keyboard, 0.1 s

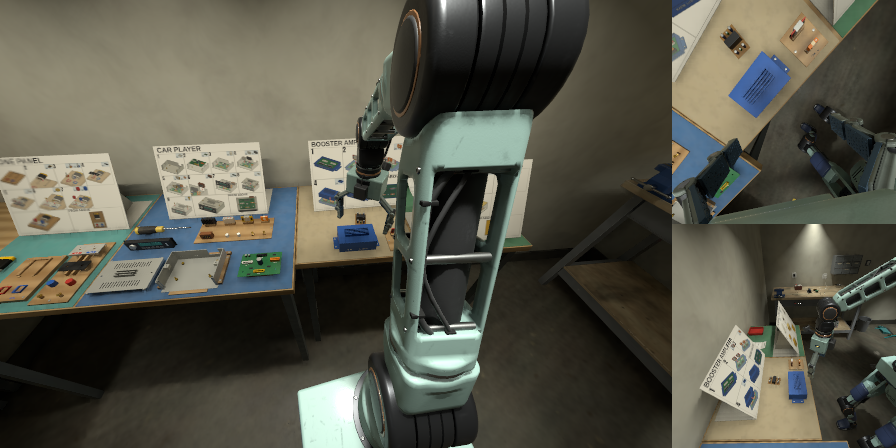R 81 480 499, 0 100 0, 88 0 -47, 138. Base. Head -14 44. Camera 665, 0 69 72, 100 0 0

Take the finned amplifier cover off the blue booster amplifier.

> f5 w7 e4
